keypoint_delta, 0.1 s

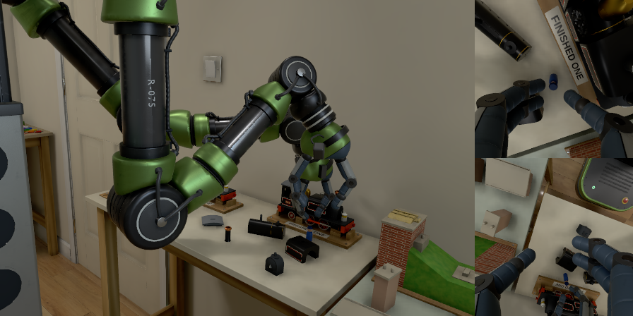R 170 260 699, 0 100 0, -96 0 27, 44, tips 0 -31 145, 12 30 147, -12 30 146. L 201 369 904, -1 100 0, 95 1 30, 23, tips 0 21 146, 12 -19 147, -12 -19 147. Base. Camera 452, 1 25 97, 100 -4 0

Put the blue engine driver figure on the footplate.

R500500500504500499495500502t500501500i500499500m500500500 L503507496503500498502500501t500500500i500500500m500500500 B500500500
